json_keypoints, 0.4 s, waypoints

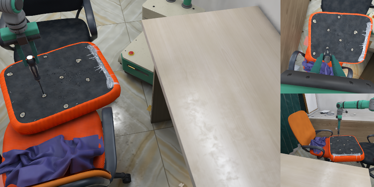R 862 -33 863, 4 0 -100, -83 56 -3, 35. Camera 1284 775 1684, -51 -33 -79, -55 83 1
{"arm": {"points": [857.6, -33.1, 983.1, 885.1, -48.6, 864.1, 839.6, -18.2, 862.2]}}

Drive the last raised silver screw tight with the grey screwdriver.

{"arm": {"points": [856.7, -33.9, 989.1, 883.5, -27.8, 870.1, 839.5, -39.8, 868.3]}}
